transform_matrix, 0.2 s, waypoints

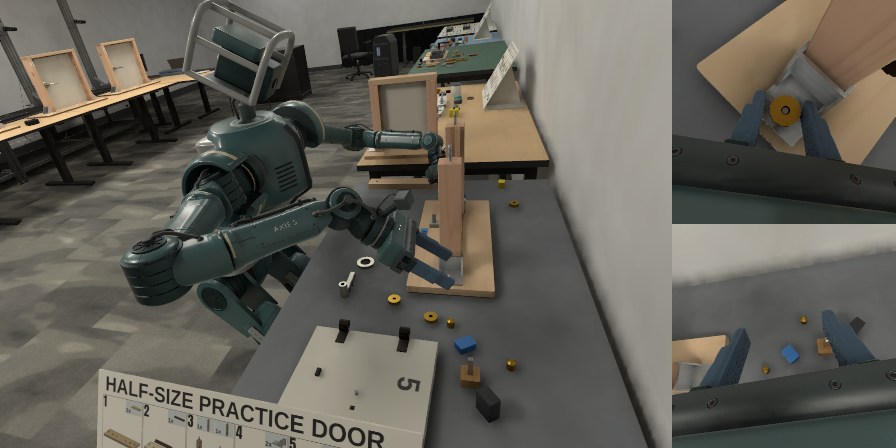R 525 -309 952, 81 7 -58, 9 -100 1, 75. L 520 298 786, 40 -57 -72, -82 -58 1, 37. Base. Camera 568 -900 1378, -32 82 -48, 95 29 -14
right matrix: 0.577 0.092 0.812 0.525 0.060 -0.996 0.070 -0.309 0.815 0.008 -0.580 0.952; gripper: 0.075
left matrix: 0.416 -0.818 0.397 0.520 -0.583 -0.575 -0.574 0.298 0.698 0.007 -0.716 0.786; gripper: 0.037
base: 0.000 0.000 0.000

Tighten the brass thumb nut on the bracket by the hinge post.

right matrix: 0.577 0.091 0.811 0.524 0.060 -0.996 0.069 -0.308 0.814 0.009 -0.580 0.951
left matrix: 0.570 -0.607 0.553 0.520 -0.425 -0.794 -0.434 0.298 0.703 0.013 -0.711 0.786
base: 0.000 0.000 -0.001
